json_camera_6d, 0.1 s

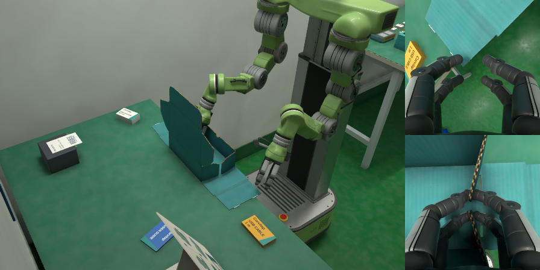R -58 14 1609, -45 84 29, -55 -52 65, 0, tips 19 -7 146, 18 7 147, -18 7 145, -18 -7 144. L 217 167 1415, -37 90 22, 19 -16 97, 28, tips 18 22 147, 18 -22 147, -18 -22 147, -18 22 146. Base. Camera 1830, 1 -79 -62
{"right": {"position": [-0.058, 0.014, 1.609], "rotation": [-0.701, -0.139, -0.699, -0.549, -0.520, 0.654], "gripper": 0.000, "thumb": [0.019, -0.007, 0.146], "index": [0.018, 0.007, 0.147], "middle": [-0.018, 0.007, 0.145], "ring": [-0.018, -0.007, 0.144]}, "left": {"position": [0.217, 0.167, 1.415], "rotation": [-0.911, -0.398, 0.110, 0.187, -0.161, 0.969], "gripper": 0.028, "thumb": [0.018, 0.022, 0.147], "index": [0.018, -0.022, 0.147], "middle": [-0.018, -0.022, 0.147], "ring": [-0.018, 0.022, 0.146]}, "base": [0.000, 0.000, 0.000]}

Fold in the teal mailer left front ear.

{"right": {"position": [-0.057, 0.035, 1.623], "rotation": [-0.689, -0.162, -0.707, -0.549, -0.520, 0.654], "gripper": 0.000, "thumb": [0.018, 0.005, 0.140], "index": [0.018, -0.013, 0.136], "middle": [-0.018, -0.015, 0.136], "ring": [-0.018, 0.011, 0.137]}, "left": {"position": [0.231, 0.196, 1.411], "rotation": [-0.943, -0.323, -0.084, -0.025, -0.181, 0.983], "gripper": 0.028, "thumb": [0.018, 0.022, 0.147], "index": [0.018, -0.022, 0.147], "middle": [-0.018, -0.022, 0.147], "ring": [-0.018, 0.022, 0.147]}, "base": [0.000, 0.000, 0.000]}
